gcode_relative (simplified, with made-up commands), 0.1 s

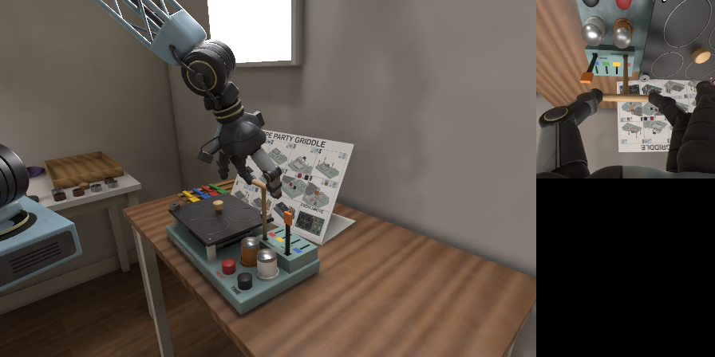R 475 -390 228, 38 -9 -92, 28 96 2, 77, tips 0 -51 176, 30 116 164, 0 49 178, -30 116 164. Base. Camera -57 -807 484, 75 56 -34, 59 -81 -3

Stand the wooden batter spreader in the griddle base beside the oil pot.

G91 G1 X0.2 Y-0.2 Z-0.6 A0.0 B0.0 C0.0 S62.5
